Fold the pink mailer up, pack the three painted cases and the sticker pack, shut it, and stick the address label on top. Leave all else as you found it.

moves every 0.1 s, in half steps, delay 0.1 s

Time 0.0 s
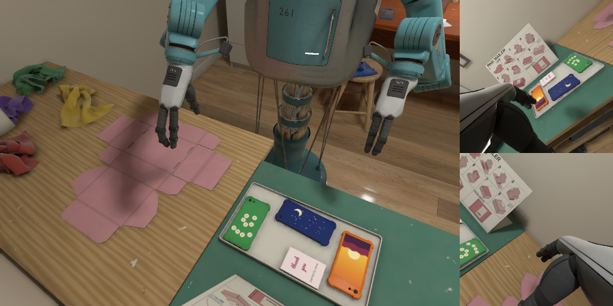C548 R470606363500600500459500409096t515488623i521606624m504606625e459594445 L583622366500600500541500591096t515512623i521394624m504394625e641619419

hold
B496496499
B487487497
B477476494
B469468492
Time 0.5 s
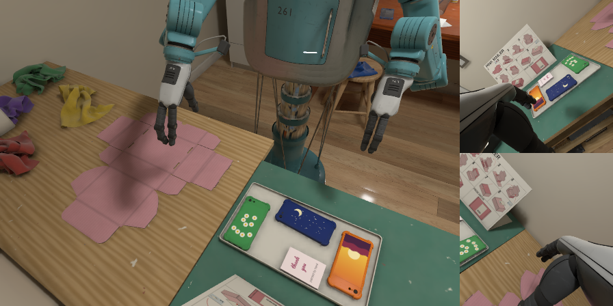C548 R468606367500600500458500409096t515488623i521606624m504606625e458594448 L581622370500600500542500591096t515512623i521394624m504394625e639619422

B468467492
B474473493
B485484496
B495493498
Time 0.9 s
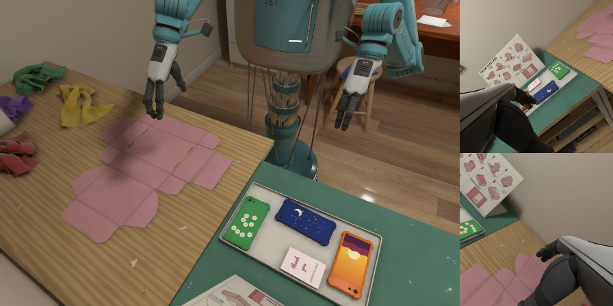C548 R458606388500600500456500410096t515488623i521606624m504606625e450594468 L571622388500600500544500590096t515512623i521394624m504394625e631619437

B500490498
B501478496
B499464493
B498452491
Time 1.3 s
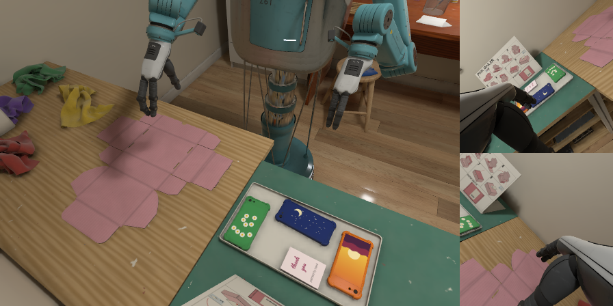C548 R452606391500600500455500411096t515488623i521606624m504606625e445594473 L564622390500600500545500589096t515512623i521394624m504394625e626619441

B497444489
B497440488
B497439488
B497442489
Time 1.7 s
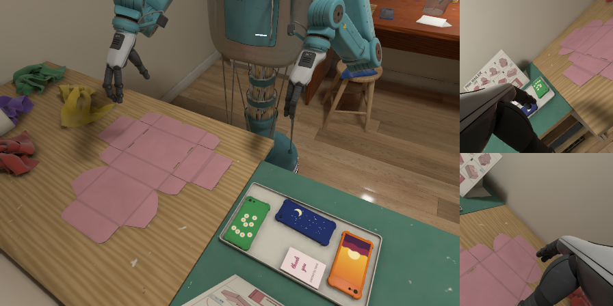C548 R426606408500600500452500412096t515488623i521606624m504606625e424594488 L538622403500600500548500588096t515512623i521394624m504394625e603619450

B497447490
B498455492
B498466493
B499478495
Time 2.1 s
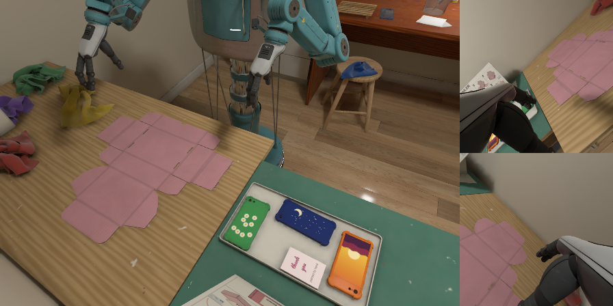C548 R403606423500600500450500414096t515488623i521606624m504606625e403594504 L516622414500600500550500586096t515512623i521394624m504394625e581619460

B500491498
hold
hold
hold
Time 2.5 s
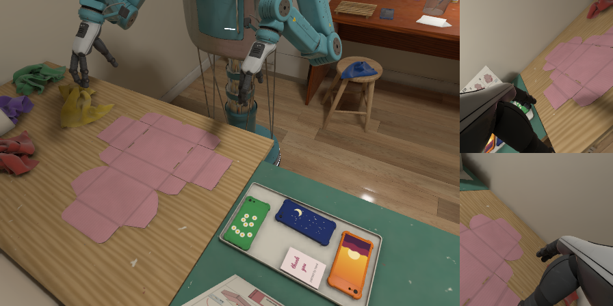C548 R400606425500600500449500414096t515488623i521606624m504606625e398594508 L512622416500600500551500586096t515512623i521394624m504394625e575619462

hold
hold
hold
hold
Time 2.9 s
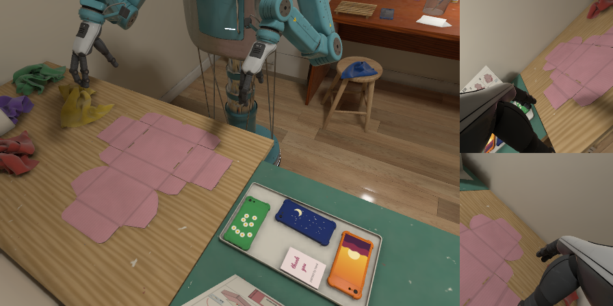C548 R400606425500600500449500414096t515488623i521606624m504606625e398594508 L512622416500600500551500586096t515512623i521394624m504394625e575619462

Ri499500500m500495500
Ri497500500m500471496
Ri495500500m501446477
Ri495500500m502447460
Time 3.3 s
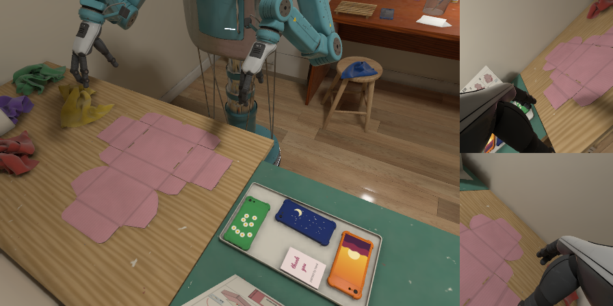C548 R400606425500600500449500414094t515488623i519606624m504588624e398594508 L512622416500600500551500586096t515512623i521394624m504394625e575619462

Rm502468455
Rm501489470
Rm500499489
Rm500499496
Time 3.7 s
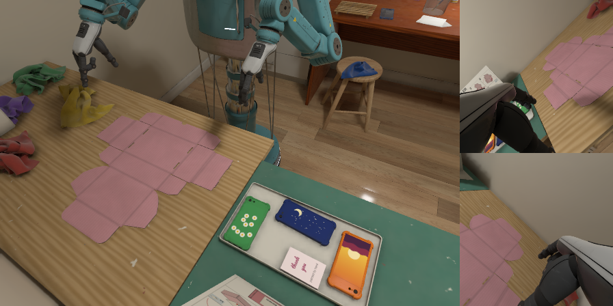C548 R400606425500600500449500414072t515488623i515605624m506544576e398594508 L512622416500600500551500586096t515512623i521394624m504394625e575619462

hold
hold
hold
R506502503i500498501 L494500499500502500500m500501500
R534512514498502502500t500506502i500489502 L463500494498514498500t500494501i500506501m500506500
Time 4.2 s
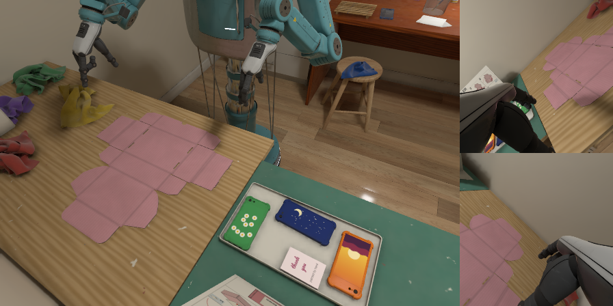C548 R400606425500600500449500414072t515488623i515605624m506543574e398594508 L512622416500600500551500586096t515512623i521394624m504394625e575619462

R565526527496504502500t500511501i500483499 L430500488496528498500t500489501i500511501m500512500
R582532535496506502500t500511501i500486497 L414500483494534497500t500489501i500512501m500512500
R585532537496506502500t500511500i500490491 L412498484494536497500t500488500i500512500m500512500
R584530535494506503500t500509495i501490484 L412498484496536498500t500488500i500511500m500512500
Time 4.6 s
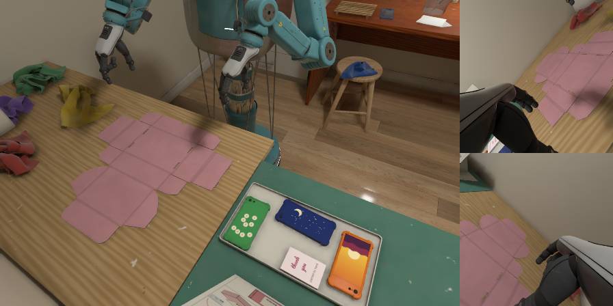C548 R414611431498600497446496416052t515499625i515588623m506543574e402600510 L497622413502600497567501574080t515501624i521406626m504406625e568618455

R584530535494506503500t500511489i501489486 L412500484496536498500t500488500i500511500m500512500
R584530535496506502500t500512483i500496492 L412500484494534499500t500488500i500511500m500511500
R576530534498506502500t500510486i500497498 L412498484494534499500i500505500m500502500
R547518521t500506496i500497499 L412498484494536499500t500501500i500501500m500501500
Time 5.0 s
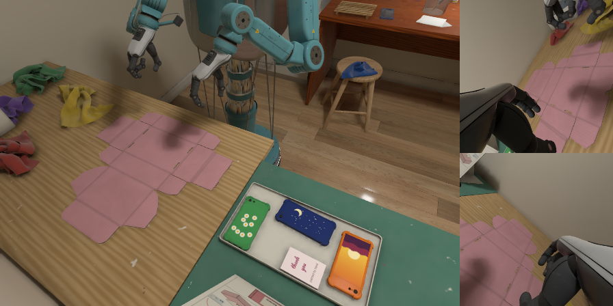C548 R432618438495600493443492419032t516513612i516577608m506543574e410608513 L478622410503600492584502554052t515487624i521420626m504420625e555615446

R517506506t500505503i502490497m500500498 L412500484494536499500t500498500i500502500m500503500
R502502500500500500500t500502499i500499500m500501500 L410500484496534498500t500490499i500509499m500506499
Rt500503497i500497499 L412500484496534498500t500499500i500502500m500502500
Rt501509494i501493498m500500498 L412498486494536499500t500494499i500504499m500503499
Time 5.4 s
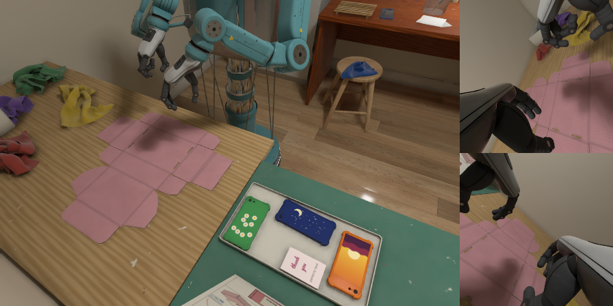C548 R436619440495600493442491419024t516519610i517572607m506544573e413610513 L459622406503599488595501531041t515481624i521426625m504423625e542610439

Rt500498498i499502501m500500501 L412500486494536499500t500503500i500496500m500499500e446452466
Rt500498499 L412500484494536501500t500502500e451438457
Ri499507502m500500502 L420498483496532500500e448442470
L451498489498520500500
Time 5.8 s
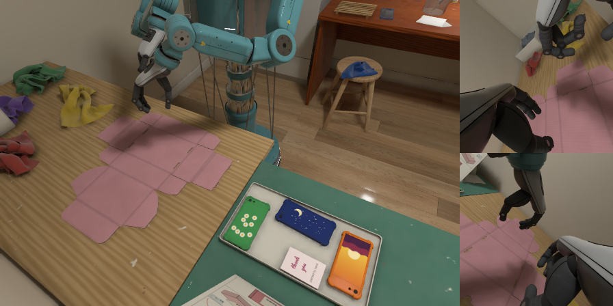C548 R436619440495600493442491419023t516520606i516573608m506544574e413610513 L440622403501599483600500505044t515482624i521423625m504423625e529599432

L482500498
hold
hold
L500500500
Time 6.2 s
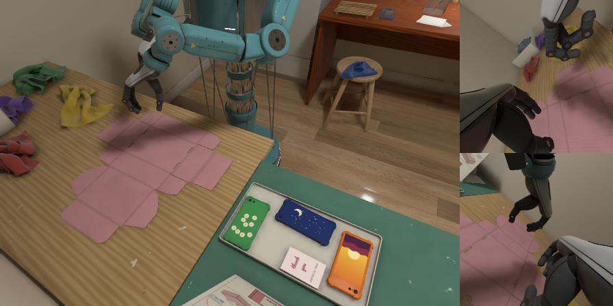C548 R436619440495600493442491419025t516519606i516574608m506544574e413610513 L436622402500599483600500499046t515483624i521423625m504423625e524595431

hold
R500504500 L500504500
R500516500e514526502 L500518500e500518498
R500532500e528554503 L500534500e500538496
R500548498e535570504 L500548498e500550496
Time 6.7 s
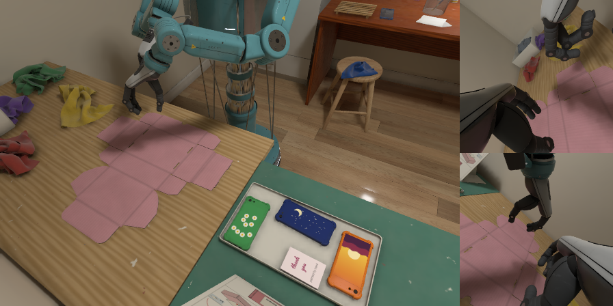C548 R436621440495600493442491419025t516519606i516575608m506544574e414612513 L436623402500599483600500499046t515483624i521423625m504423625e524596431

R500556498e535570508 L500554498e500552496
R500550500e527562505 L500550500e500550496
R500542500e522556502 L500544500e499548494
R500538500e522554498 L500538500e499546492
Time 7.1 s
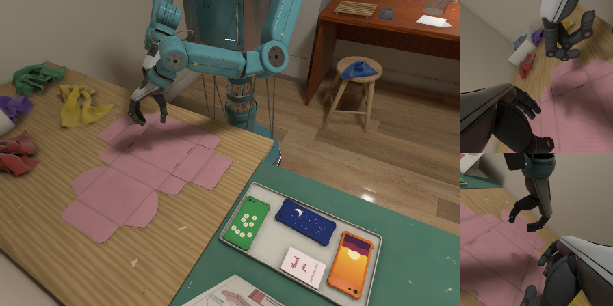C548 R436632440495600493442492419025t516519606i516575608m506544574e421627515 L436634402500599483600500499046t515483624i521423625m504423625e524608430

R500540500e522554498 L500538500e499546492
R500540500e524554499 L500540500e499546492
R500540500e528554501 L500538500e499546492
R500532500e532552494 L500530500e499544488
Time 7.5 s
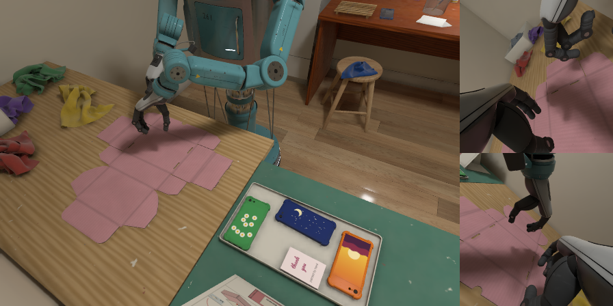C548 R435641440495600493442492419025t516519606i516575608m506544574e426639515 L436643402500599483600500499046t515483624i521423625m504423625e524618428

R500518502e533542492 L500516500e497532488
Re526520495 L500504500
hold
L500500502
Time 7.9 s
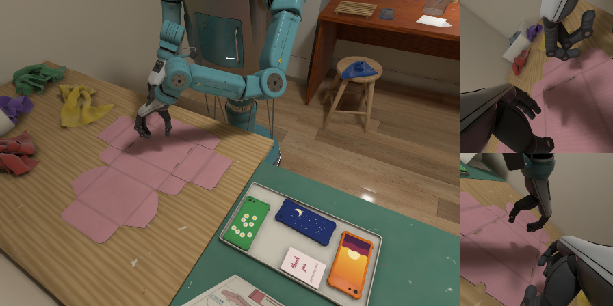C548 R435645440495600493442492419025t516519606i516575608m506544574e432647513 L436647402500599483600500499046t515483624i521422625m504423625e524625426

R500502500
hold
R504510500 L491508493498506500500
R512530501 L478520480496516500500
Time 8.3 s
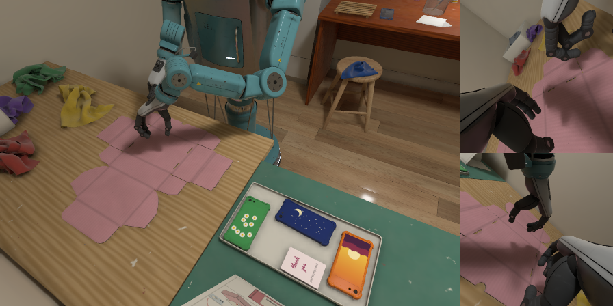C548 R435645440495600493442491419025t516519606i516575608m506544574e432647514 L436647402500599483600500499046t515483624i521422625m504423625e524624426

R516546500 L471530473496522500500
R518552500500498500500 L473540475496522500500
R516550500 L480552482496516500500
R516548502 L489564493
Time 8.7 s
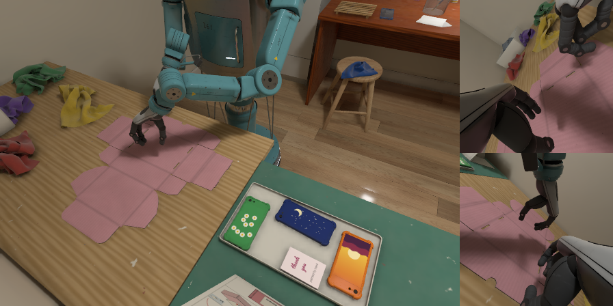C548 R439653440495600493442492419025t516519606i516575608m506544574e434649519 L431653397497598481599500485046t515483624i521422625m504423625e520622426

R512544501 L498564498t500502500i500498500m500498500
R506538497 L502546500
R500534498 L502532500t500502500
R498532498 L500526500
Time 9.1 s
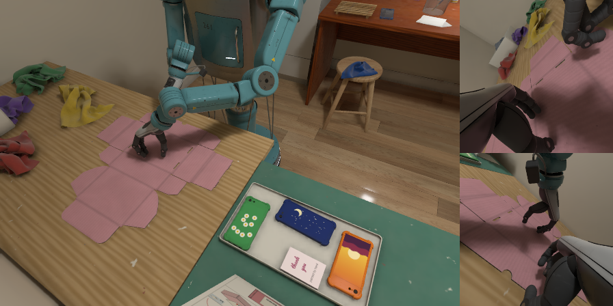C548 R441662440495600493442491419025t516519606i516575608m506544574e435651524 L429665396497598480598500482048t515484624i521421625m504421625e518624429

R498526498 L502528500
L504528500
Li501496501
Li501495502
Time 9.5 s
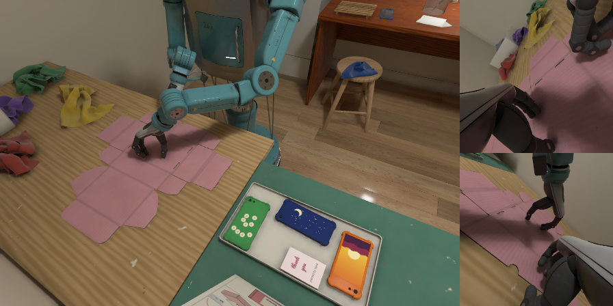C548 R441667440495600493443491419025t516519606i516575608m506544574e435651526 L429666396495598479598501482049t514486624i520424624m504421625e518625429

Lt501499501i501494502
Li501493502
Li501492501
R497502494 L506530497i502491501
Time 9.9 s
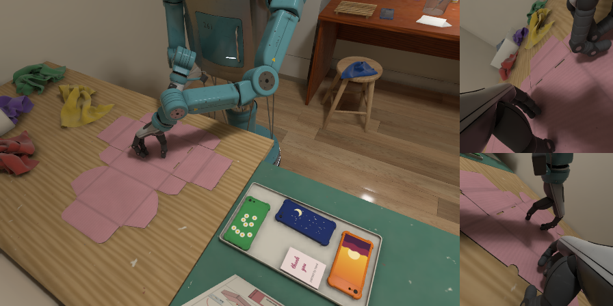C548 R441667440495600493442491419025t516519606i516575608m506544574e435651526 L429666396494598479598502482048t514486625i520424625m504421625e518625429

Lt502499500
Li502490501
hold
Li502489501
R498502496 Li501488500
R495516494 L508536503
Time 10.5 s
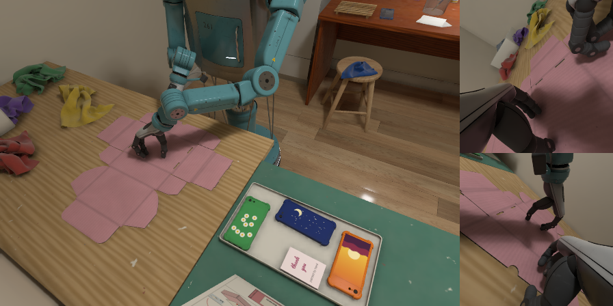C548 R441667439495600493442491419025t516519606i516575608m506544574e435651526 L429666396494598479598502482048t515486625i521424625m504421625e518625429

R493528491 L511540505i501487500
R490524483e483498496 L509540505
R487510477e476494483
R485504475e475492479 Li503489501
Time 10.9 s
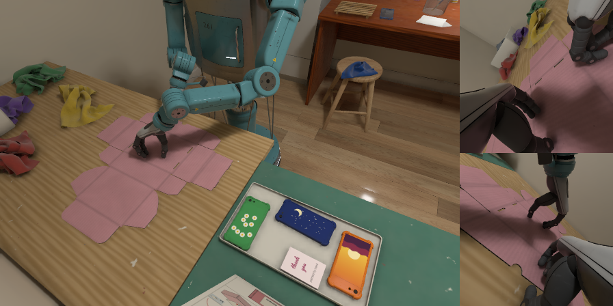C548 R440671438495600493443491419025t516519606i516574608m506544574e434651526 L429666396494597479598502482047t514484624i520421625m504421625e519625429

R483504476e478492482 Lt503503501
R486504479t501501500 Li503488501
hold
Rt502504499 Lt505505500i504492500
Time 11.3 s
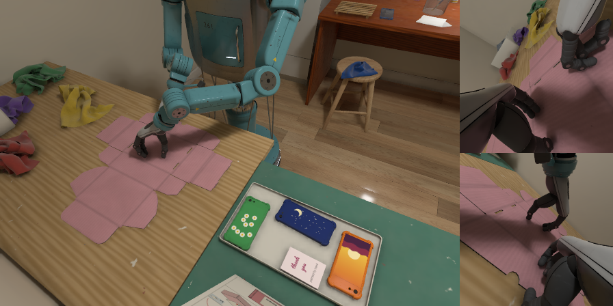C548 R438670435495600493443492418028t515516607i516574608m506544574e430650522 L429666396494597478598502483048t513483624i520418625m504421625e519625429

Rt502505499
Rt503505499 Lt506506500i504493500
R491506487t503506498 Li504493501
R491504487t504507498 Lt506506501
R491494487494500503500 Li504494501
R490482485492500505500t504508498 Lt507507501
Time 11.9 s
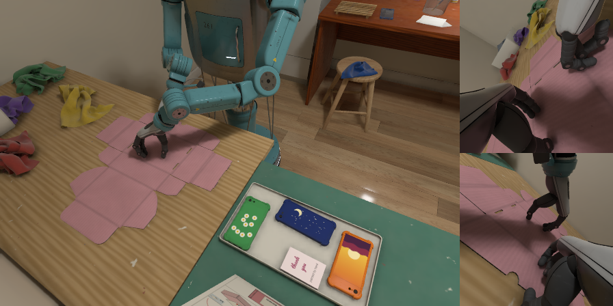C548 R438670435495600494443492418028t516516607i516574608m506544574e430649522 L429666396493597478598503482049t514484624i521419626m504421625e519626429

R492472485491502505500t504509496
R492466483491502505500t503510495 Li504494500
R490468481491502505500 Lt507507501i504495500
R487468477491502505500t503510495 Lt508507501
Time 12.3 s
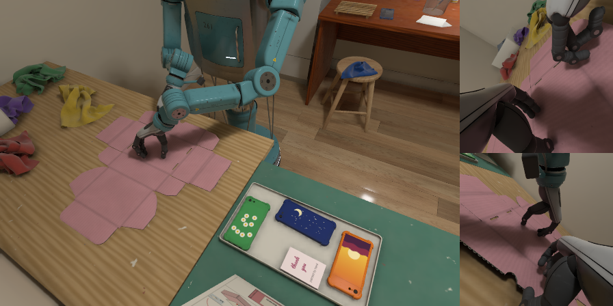C548 R437664433491599487444485419025t519520606i516574608m506544574e429649522 L429666396493597478598503482050t514485624i521418625m504421625e519625429

R490476483494500505500t499500500 Lt508507501i504496501
R495478491494500505500t498495502 Li504496501
R508492513t497494503 Li503497501
R520508536 Lt508507501
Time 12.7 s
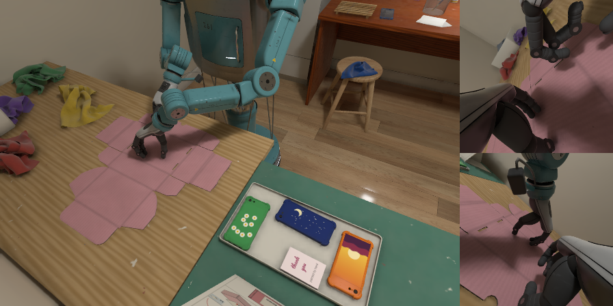C548 R436659431488598483444479420022t518522605i516574608m506544574e428648519 L429666396494597478598503482050t515486624i522419626m504421625e519625429

R523526542e502512540
R520536534e498510538 Li503497501
R510526519
R502512504
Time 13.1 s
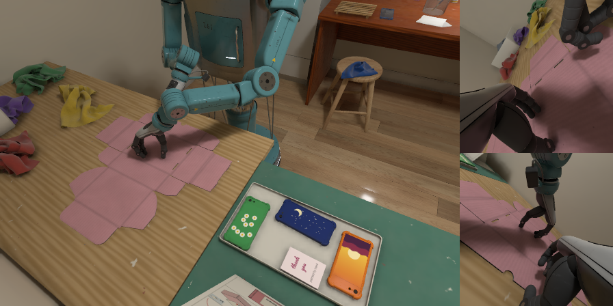C548 R440664439488598483444479420025t517519607i516574608m506544574e429651527 L429665396494597478598502482050t515486625i522420626m504421625e519625429

R500504498 Li502497500
Lt508506500
hold
Li502498500
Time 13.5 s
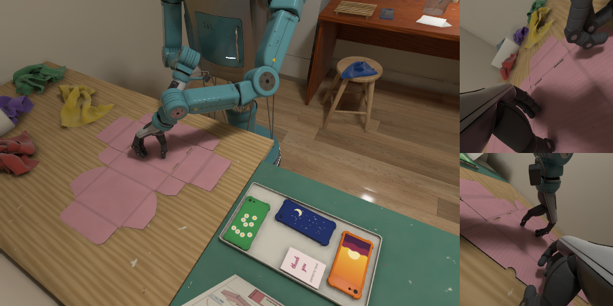C548 R441665439488598483444479420025t517519607i516574608m506544574e429651528 L429666396494597478598502482050t514486625i521420625m504421625e519625429

R498506496506500495500 L513542507t509506500
R495514492517500488500 L513544507
R493522489519500488500 L513546507
R495532489511500493500 Li502499501
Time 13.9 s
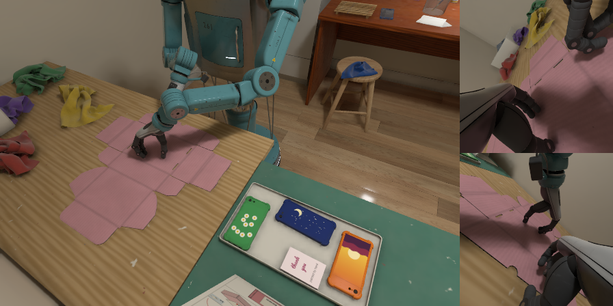C548 R440667439493599490443488419025t517519607i516574608m506544574e430651526 L429666396494597478598502482051t514486624i521420625m504421625e519625429

R492528487
R488516481
R485504475 Li502499501
R485504475 Lt510505500
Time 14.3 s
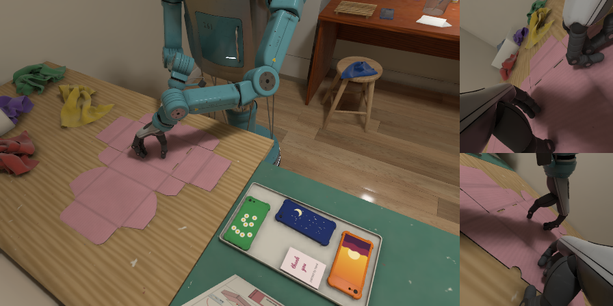C548 R439671436495600493443491418025t517519606i516574608m506544574e430650524 L429666396493597478598503482051t514486624i521420625m504421625e519625429

R488504479 L513546507
Li502500500
Rt500504499 Lt510505501
Lt504499501i501502500
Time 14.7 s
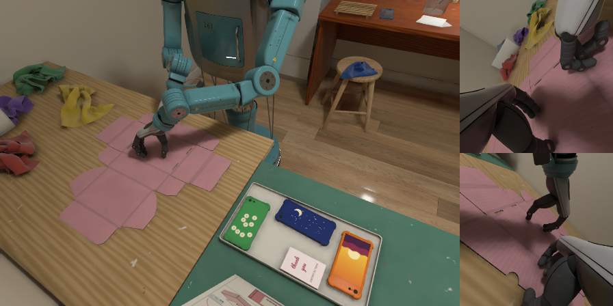C548 R438670434495600494443492418029t516516607i516574608m506544574e430649522 L429666396493597478598503482051t514487624i520419625m504421625e519625429

Rt501506498 Lt502493500i501505500m500502500
R491500487496502502500t502507498 Lt502489500i501507500m500503500
R491488487494502505500 Lt502488499i501508500
R490476485492502505500t502508497 Lm500502500
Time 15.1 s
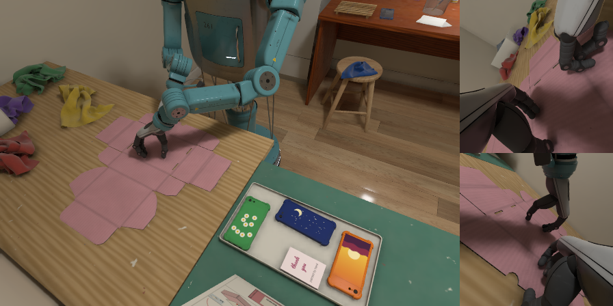C548 R438670434495600493443491418029t516515608i516574608m506544574e430649522 L429666397494597478598502483050t513485624i519419625m504423625e519625429

R490468483491502505500t502509496 Lt503492500i502507500
R490468483491500505500t501509496 Lt504497500i503506500m500499500
R495474489492500505500t499499500 Lt504499500i503505500
R493474489494500505500t499496502 Li503504500m500498500
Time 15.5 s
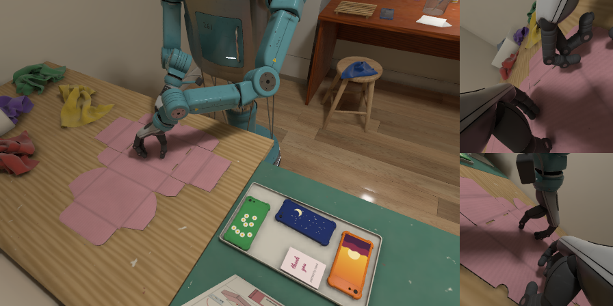C548 R436664431491599487443484419020t518524604i516574608m506544574e429649520 L429666396494597478598503483046t512482624i518419625m504423625e519626429

R492476485494500505500 Lt503500500i503503500
R500486498494500505500e492498499 Lt503500501
R515502525 Lt503501501
R521520540 Lm500499500
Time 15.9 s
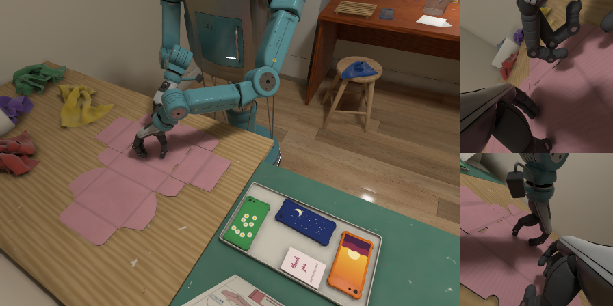C548 R436659431487598482444478420024t517520606i516574608m506544574e428648519 L429666396494597478598503483047t512483623i518419625m504422625e519626429

R520534538 Li503502501
R515534525
R507518509 Lt503502501
hold
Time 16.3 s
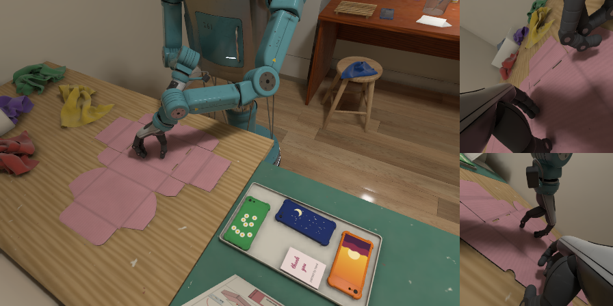C548 R440665438487598482444478420024t517520606i516574608m506544574e430651527 L429666396494597478598503483047t512483623i518420625m504421625e519626429

R498502498
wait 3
R498504496
hold
hold
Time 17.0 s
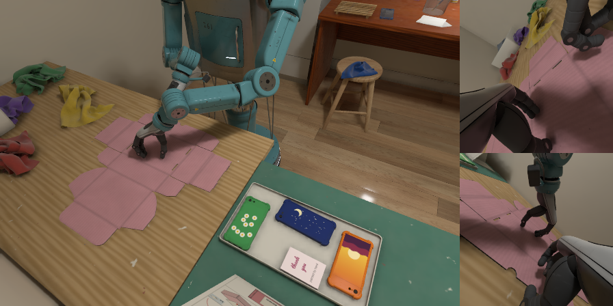C548 R440665438487598482444478420024t517520606i516574608m506544574e430651527 L429666396494597478598503483048t512483624i518420625m504421625e519626429

hold
R495512494511500493500 L513546505
R493520491523500485500 L513546507
R493528489517498488500
R493532489
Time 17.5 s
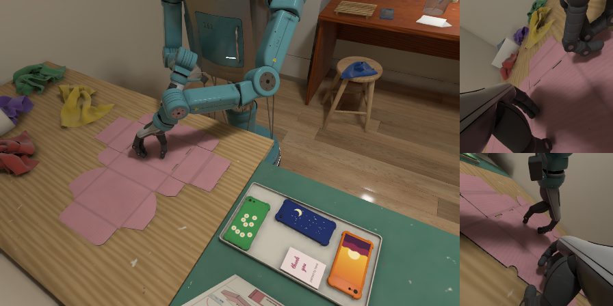C548 R440667438492599490443488419024t517520606i516574608m506544574e430650525 L429666396493597478599503483047t512483624i518420625m504421625e519626429

R488524485
R488510479
R485506475
R485506475
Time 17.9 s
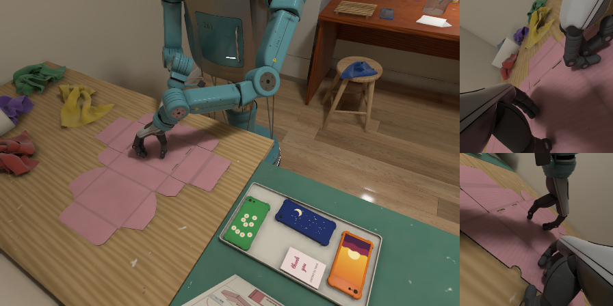C548 R438671435495600493443491418024t516520606i516574608m506544574e430650524 L429666396493597478599503483047t511483623i518420625m504421625e519626429

R488506481500502500500
hold
Rt501504499
R491508487
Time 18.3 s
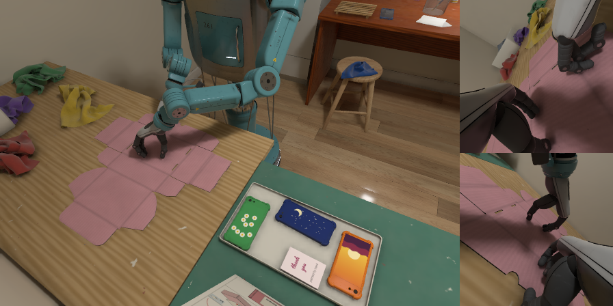C548 R437670434495600493443492418028t515516607i516574608m506544574e430649522 L429666397493597478598503483047t510482623i518419625m504421625e520626430

R491506487t501505498
R491496487496500502500t502506498e489498495
R490482485492500505500t503507498
R490472483491502507500t503508497
R490466481491502507500 L512546503
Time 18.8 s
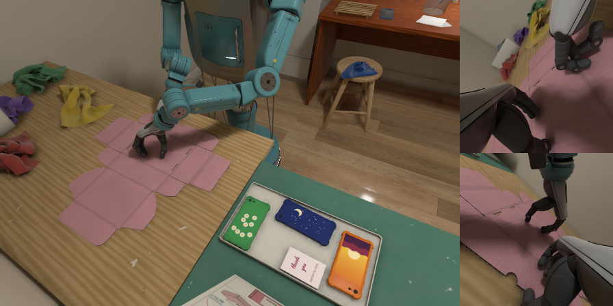C548 R437668434494599491444489418029t516515608i516574608m506544574e429649521 L429666397493597478598503483047t510483623i518420625m504421625e520626429

R488468479491502505500t502510495
R487470477491502505500t502510494
R485470473491500505500t502511494
R492480483494500505500t500502499
